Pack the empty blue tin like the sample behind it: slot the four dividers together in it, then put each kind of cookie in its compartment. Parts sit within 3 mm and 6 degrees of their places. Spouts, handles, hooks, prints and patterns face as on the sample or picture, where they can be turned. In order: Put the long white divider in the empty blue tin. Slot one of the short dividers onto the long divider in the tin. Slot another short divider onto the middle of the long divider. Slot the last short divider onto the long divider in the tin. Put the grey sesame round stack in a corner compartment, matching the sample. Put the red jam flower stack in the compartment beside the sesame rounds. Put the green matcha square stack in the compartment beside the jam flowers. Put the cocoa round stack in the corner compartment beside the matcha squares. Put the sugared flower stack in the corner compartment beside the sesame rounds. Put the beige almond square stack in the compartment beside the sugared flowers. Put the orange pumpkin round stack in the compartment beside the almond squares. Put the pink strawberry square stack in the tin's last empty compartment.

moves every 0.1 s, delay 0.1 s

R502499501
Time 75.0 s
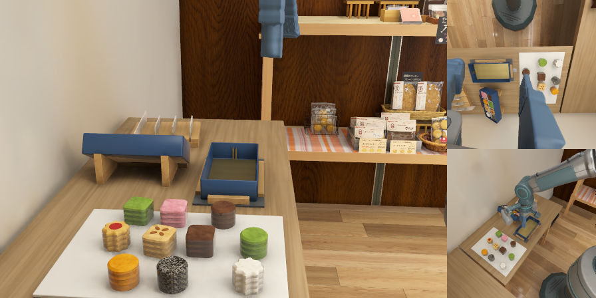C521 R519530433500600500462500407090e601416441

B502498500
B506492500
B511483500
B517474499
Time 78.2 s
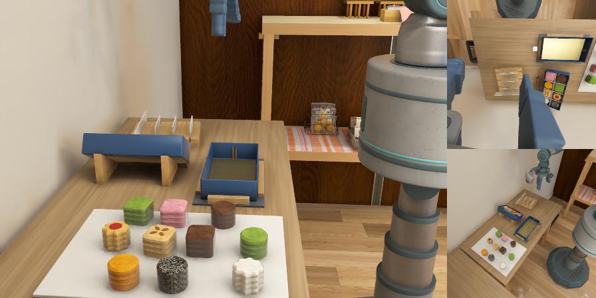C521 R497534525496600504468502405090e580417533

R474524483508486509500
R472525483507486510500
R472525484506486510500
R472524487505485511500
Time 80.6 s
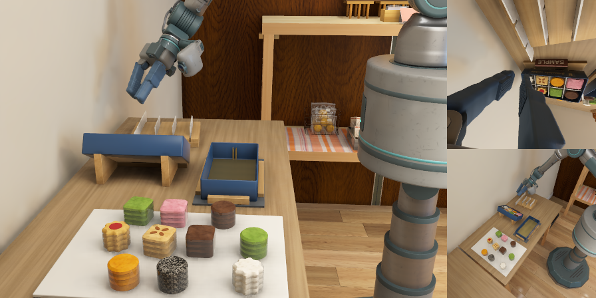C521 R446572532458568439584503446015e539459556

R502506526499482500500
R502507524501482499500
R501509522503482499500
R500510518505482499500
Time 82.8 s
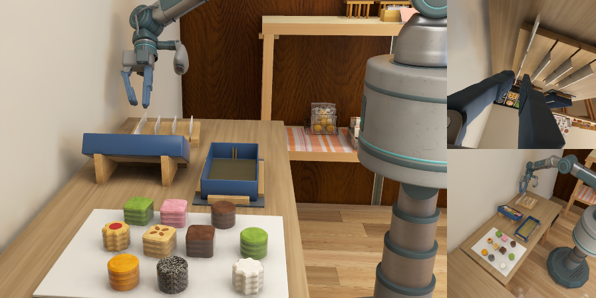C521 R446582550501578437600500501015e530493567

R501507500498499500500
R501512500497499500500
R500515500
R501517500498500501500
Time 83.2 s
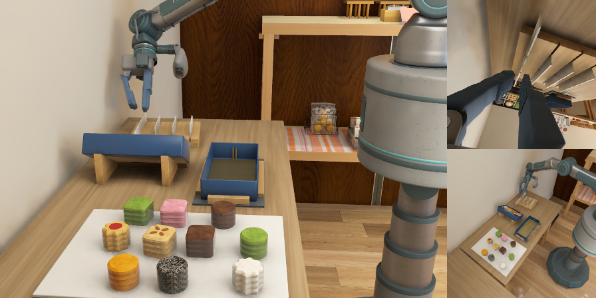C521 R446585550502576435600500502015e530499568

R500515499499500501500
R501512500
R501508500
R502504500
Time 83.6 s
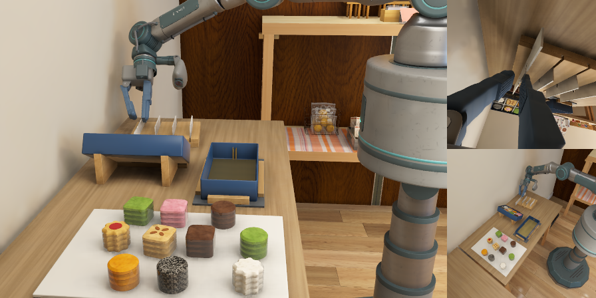C521 R445592550502575434600500503015e529508568

hold
hold
R503498499500500500485
hold
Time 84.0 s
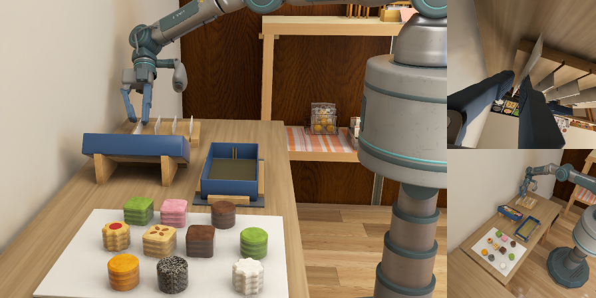C521 R445594550501575434600500502015e529509568

R502498500
hold
hold
hold
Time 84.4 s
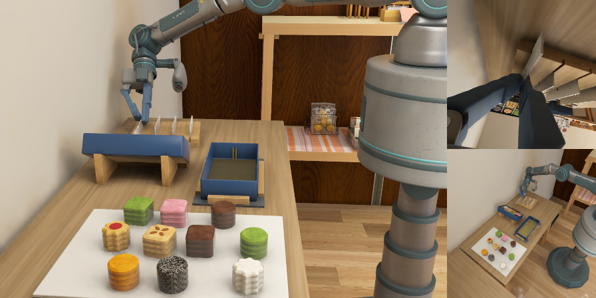C521 R445594550502575434600500503001e529510568

R503497500
R503492500
R503485499
R506474495
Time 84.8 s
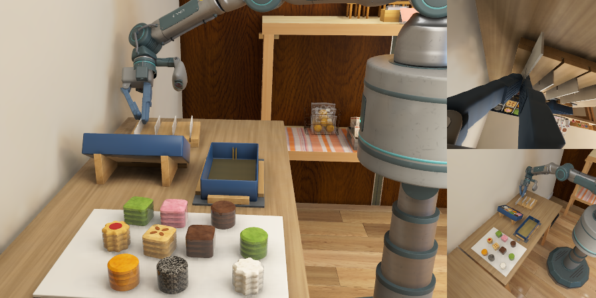C521 R445592550501575434600500502001e529509568

R511467490
R520469480500501500500
R528477471
R534485464500501499500
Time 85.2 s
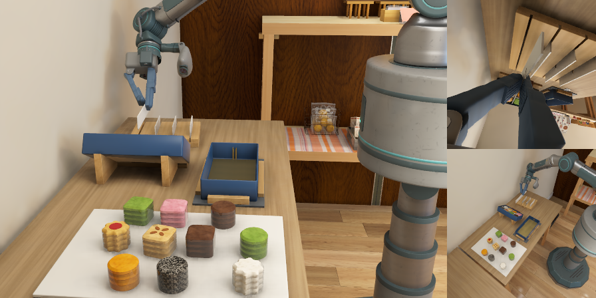C521 R450581544500575434600501501001e531489566

R537491461500501499500
R539495458500501499500
R540496458500501499500
R540496458500501499500
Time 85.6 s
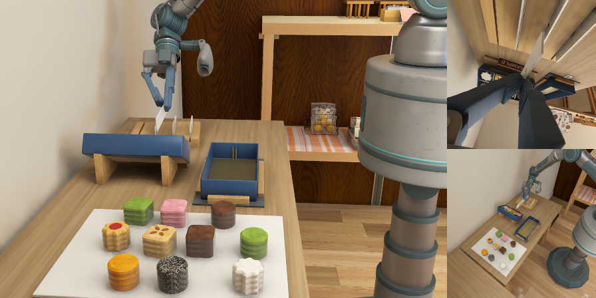C521 R463578529499575434600500499001e535467558

R540495458500501499500
R540495457500501500500
R540496457499501500500
R540496458499501499500
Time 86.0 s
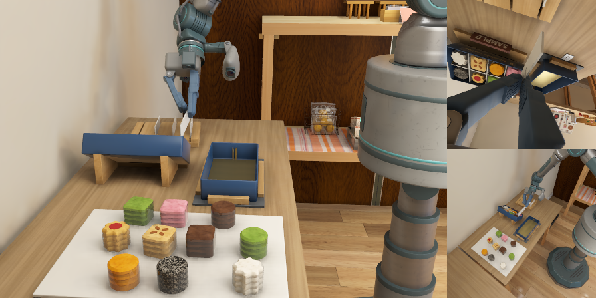C521 R481576508497575434600500496001e541454547

R541497458500500499500
R539497460500499499500
R536500462499499499500
R534505467499499498500
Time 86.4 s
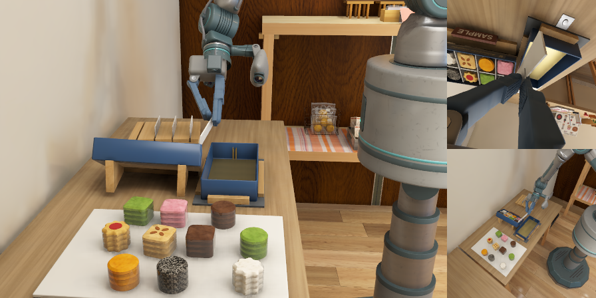C521 R496576491495576435600500493002e546445537

R530510472
R521512481
R512511490498498499500
R508509496
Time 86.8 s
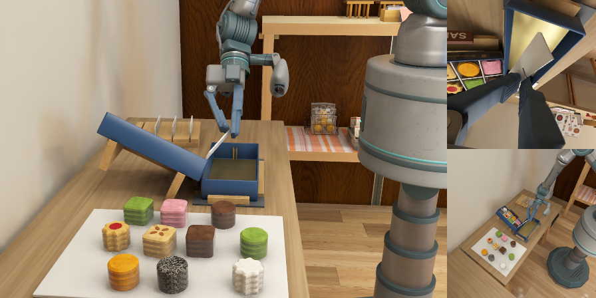C521 R504579481494576435600501491004e548444529

R506507498
hold
hold
hold
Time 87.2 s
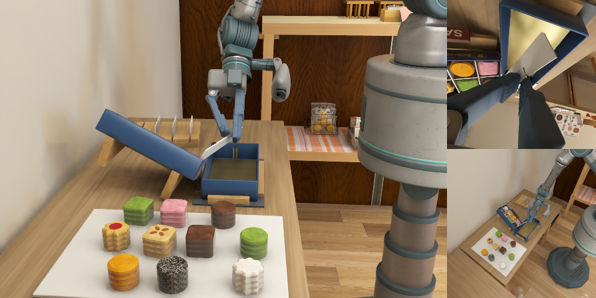C521 R505581480494575434600501492004e547446528

hold
hold
R502500500500499498500
R500498501
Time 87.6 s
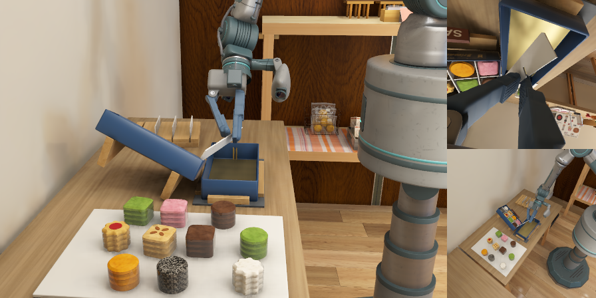C521 R505581480494575434600500492004e547446528

R497496501
R495495501
R495495501
R495496501
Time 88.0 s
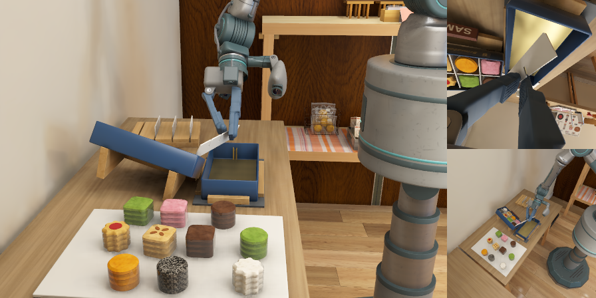C521 R502580481494575434600500491004e547445529

R495496501
R496496501
R496495500
R494495501
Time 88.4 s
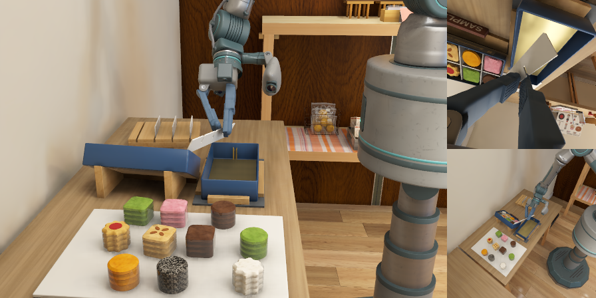C521 R500578481495575434600499491005e547445529

R492495501
R492496501
R491496502
R491496502
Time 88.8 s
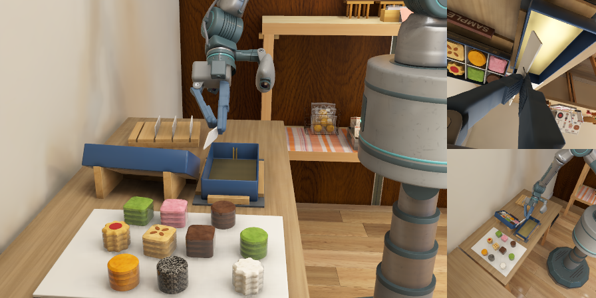C521 R497577481496575434600498493000e547446530

R490497502
R490497502
R489497502
R489497502
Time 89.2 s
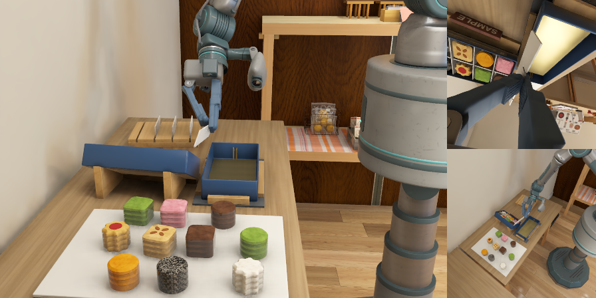C521 R492576482496575434600498493000e546447530

R488498502
R489498501
R490497501
R492498501
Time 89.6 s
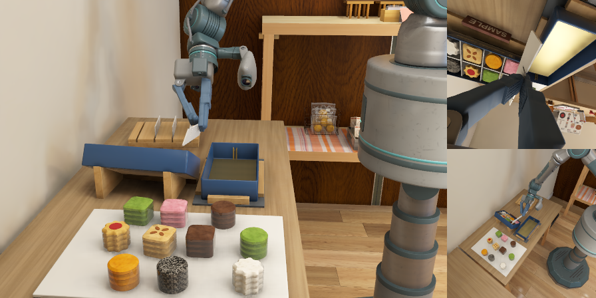C521 R487576482496575434600498493000e544449531

R495498501
hold
hold
hold
hold
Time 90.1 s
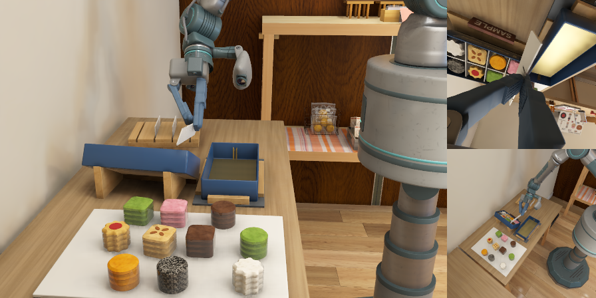C521 R485575483496575434600499493000e543450531

hold
hold
R501499501
R500499501
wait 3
R507496500
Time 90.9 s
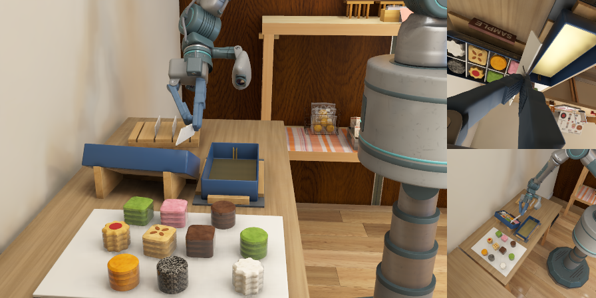C521 R484575483496575434600499493000e543450531

R513495500501500499500
R518495500502499498500
R520496500502498497500
R519498500503498496500
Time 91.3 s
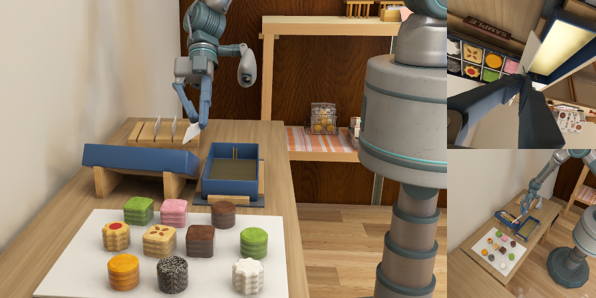C521 R488574483497576435600497493000e545448531

R517500500504498494500
R515502500504498494500
R514502500504498494500
R513503500504499493500
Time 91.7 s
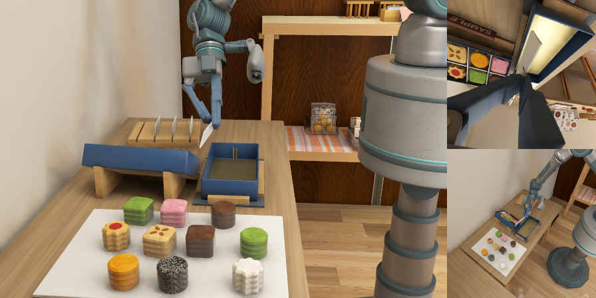C521 R495575482505579439599490495000e546446529

R512503500504499493500
R511504501504498494500
R511504501504498494500
R511504501504499493500
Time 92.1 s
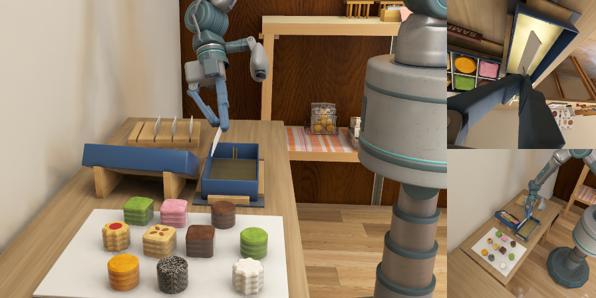C521 R500577482514582444598481497000e546447527

R511504500504499493500
R511504500504499493500
R510504500504499493500
R509502501503500494500
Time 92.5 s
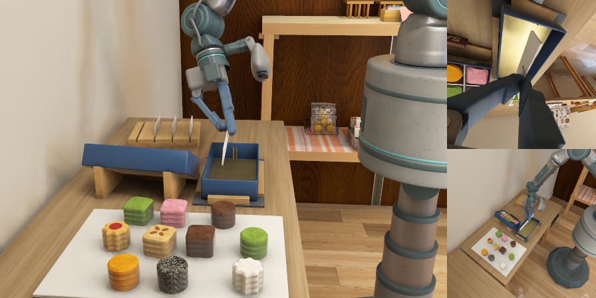C521 R504579482523583449596471497000e545449525

R506501501502500496500
R504500501
hold
hold
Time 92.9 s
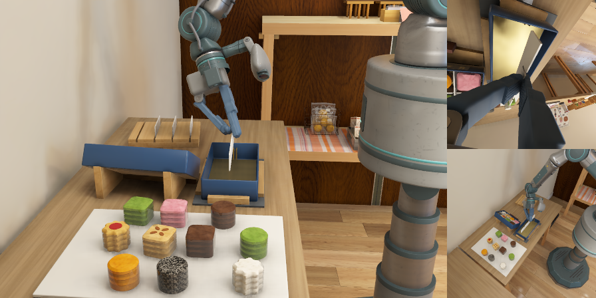C521 R506580482529583452594465496000e544451524

R502498500500500500500
hold
hold
R501499501
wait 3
R502502500
R502506500
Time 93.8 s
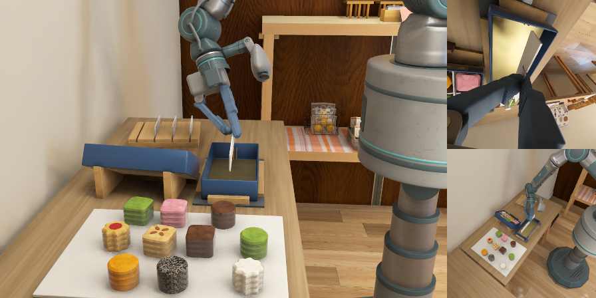C521 R506581482529583452593465496000e544451524

R502509500
R502510501500501499500
R502511501
R501511501
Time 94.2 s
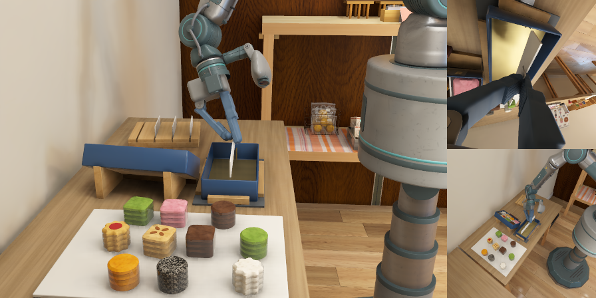C521 R507584482530582452593464496000e542453524

R501510501
R501508500500500501500
hold
R502500501
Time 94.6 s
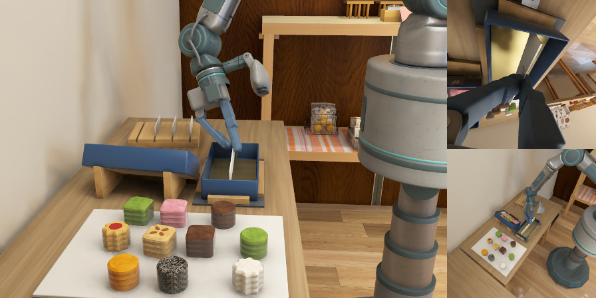C521 R507589482529582452593464495000e540457523

hold
hold
R501502500
R501505500
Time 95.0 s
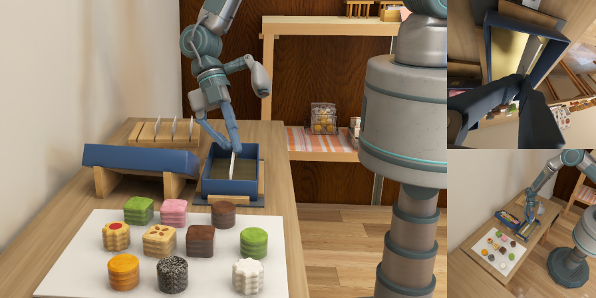C521 R507590482529583452593464495000e540457523

R501507500
R501507501
R502507501
R502506501500500500510
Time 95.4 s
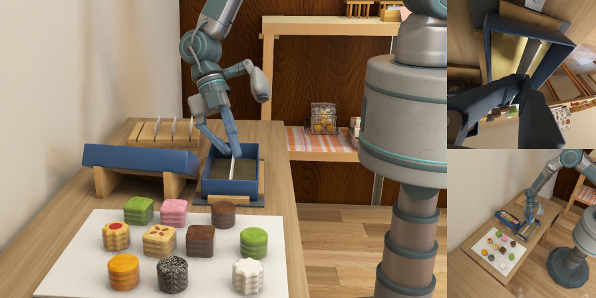C521 R507593482529583452593464495000e538459523

R501503501500500500503
hold
hold
hold
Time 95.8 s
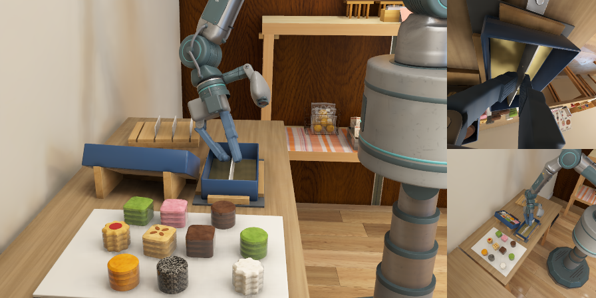C521 R507595482529582452593464495008e538461523

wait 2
R502492500
R503485500
R503474500500500502500
R501465500500501504500
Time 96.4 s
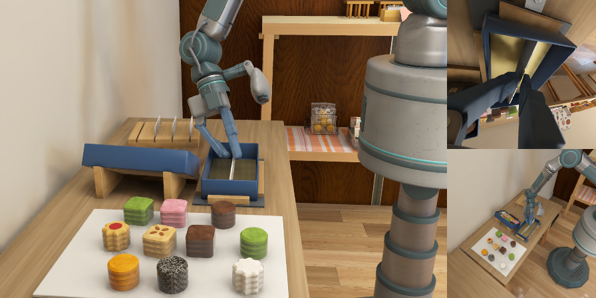C521 R507592482529583452593464495008e539459523

R495458496502503508500
R488457490503504512540
R479465482503504512540
R472476476502504510540
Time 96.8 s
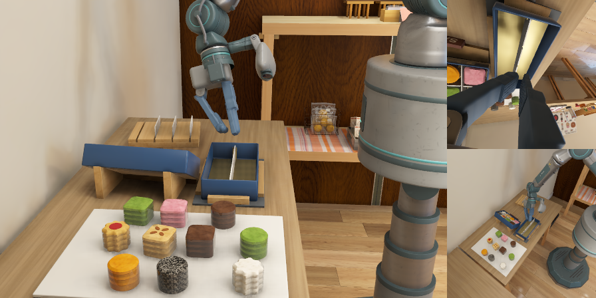C521 R504576480518586453596475491010e549444523

R467486473501503508531
R468491472501502506500
R469494472501502505500
R469494473500502506500
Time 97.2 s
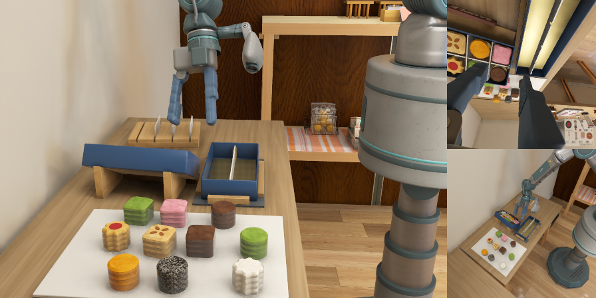C521 R491569469505589455598487486060e551443517

R469494473500502506500
R469493473500502505500
R471494474500501505500
R473496477500501505500
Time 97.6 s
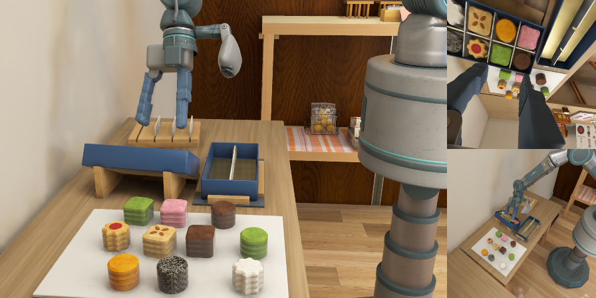C521 R477567457498590456598494483060e548449511

R480502482500501504500
R488509487500502503500
R494514492500501502500
R499517496
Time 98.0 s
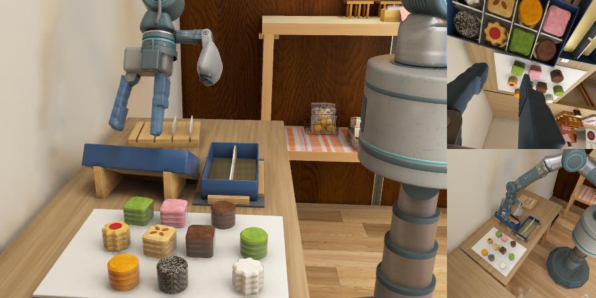C521 R468569449493590457598499482060e545456507

R500518498
R501518499
R502513501
R502508503
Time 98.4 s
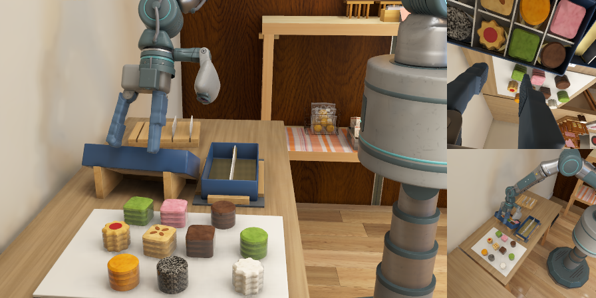C521 R467577448493590457598499482060e542461505

R502504506
R502503509
R501501512500499500500
R499499514500498500500
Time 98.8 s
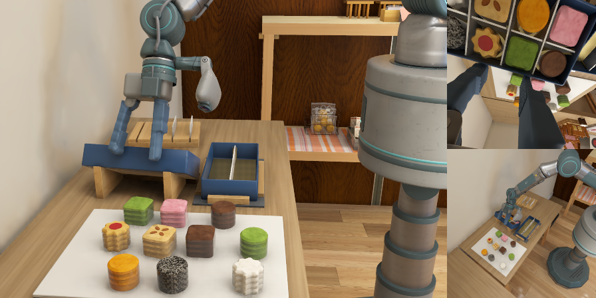C521 R467580450492590457598500482060e542463506

R498500517500498500500
R498500519500498500500
R498500518500498500500
R498500518500497500500
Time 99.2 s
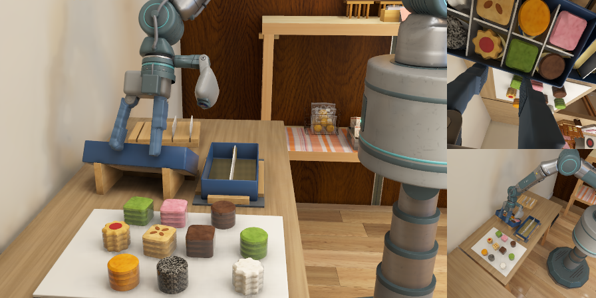C521 R466580456493590456599500485060e541462509

R497500518
R497500518501498499500
R497500518501497499500
R498500518500497500500
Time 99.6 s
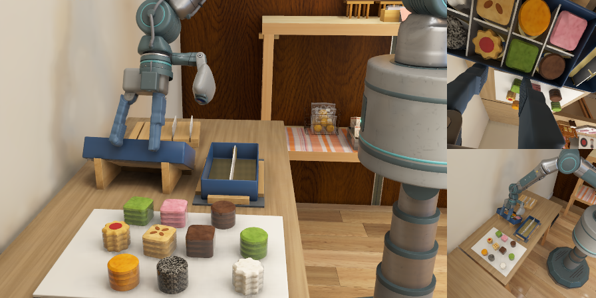C521 R464580462495590456599500488060e539463513

R499500516500498500500
R499499514500498500500
R500496507
R500493500
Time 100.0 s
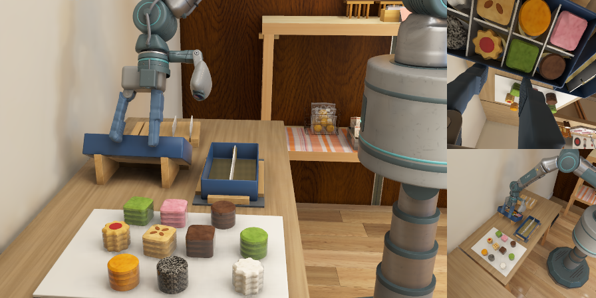C521 R463580469497590456600500492060e538463516

R501486497
R502481498
R502477500
R502476502
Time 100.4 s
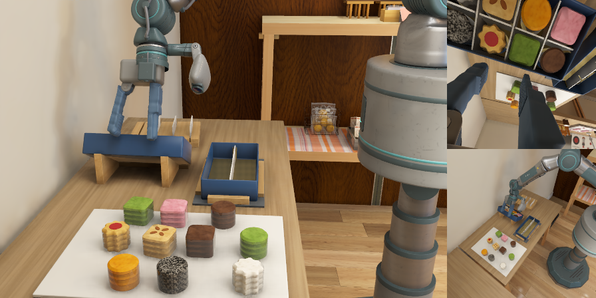C521 R463576468497590456600500493060e539461516

R501481502
R501488502
R501494501
hold
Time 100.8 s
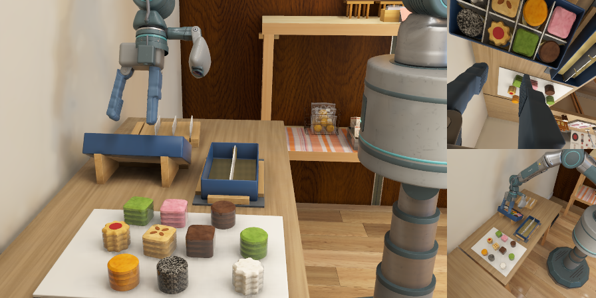C521 R463569469497590456600500492060e541456517

hold
R502498500
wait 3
R503499506
R504500512499500500500
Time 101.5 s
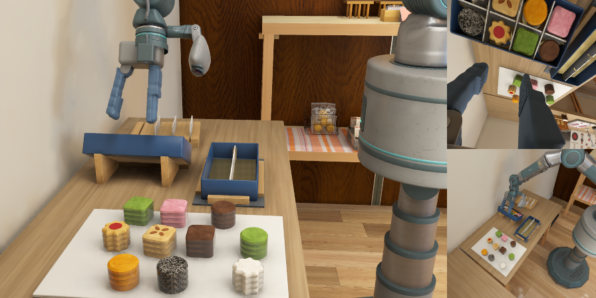C521 R463568469497590456600500493060e542456517

R506501523497499500500
R508502533495499500500
R511504542494498500500
R513505547494498500460
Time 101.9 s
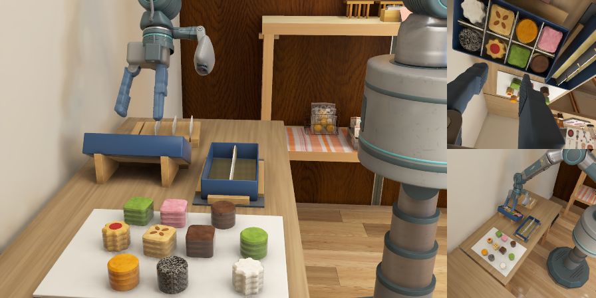C521 R465569477497588453600500493060e542454523

R513506549494498500460
R513505550494498500460
R513505550494498500463
R513505550494498500500
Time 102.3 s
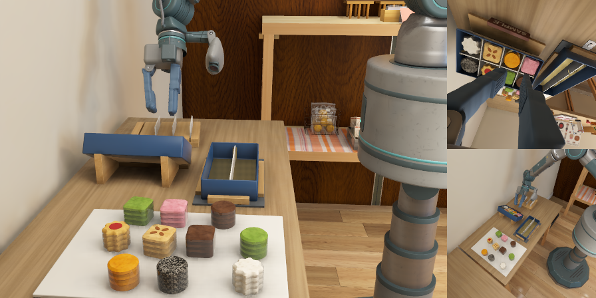C521 R471572500499583444600500497020e541453536

R513506549494498500500
R513506549493498500500
R513507547494498500500
R512508544495498500500
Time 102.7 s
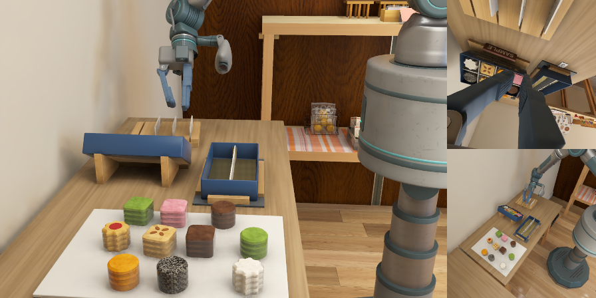C521 R475575518499577437600500499015e541455551

R510510538495499499500
R509513532496499499500
R506512520498499500500
R503509509
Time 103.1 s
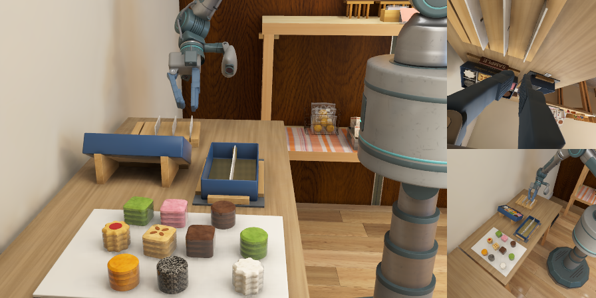C521 R480580536501572431600500502015e540461563

R502505502500500500500
R502502501
hold
R501499500
